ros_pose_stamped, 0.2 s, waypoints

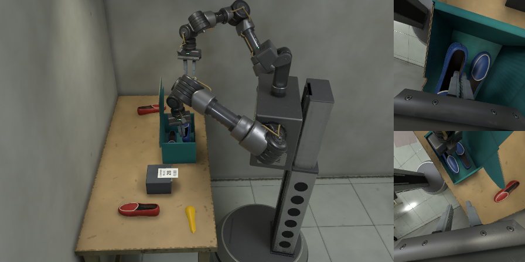R 480 -258 344, -5 14 -99, 99 -10 -6, 30. L 479 -48 106, -12 -3 -99, 95 28 -13, 4. Base. Camera 171 1274 1158, 14 -78 -61, -98 -18 1
right_pose: {position: {x: 0.4801, y: -0.2578, z: 0.3436}, orientation: {x: -0.742, y: -0.666, z: -0.029, w: 0.066}}
right_gripper: {position: 0.0304}
left_pose: {position: {x: 0.4790, y: -0.0485, z: 0.1064}, orientation: {x: -0.596, y: -0.800, z: 0.048, w: 0.041}}
left_gripper: {position: 0.0044}
base: {forward: 0.0000, left: 0.0000, turn_left: 0.000}

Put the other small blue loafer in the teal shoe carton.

right_pose: {position: {x: 0.4797, y: -0.2575, z: 0.3438}, orientation: {x: -0.742, y: -0.666, z: -0.029, w: 0.066}}
left_pose: {position: {x: 0.4788, y: -0.0486, z: 0.0671}, orientation: {x: -0.597, y: -0.800, z: 0.048, w: 0.039}}
left_gripper: {position: 0.0003}
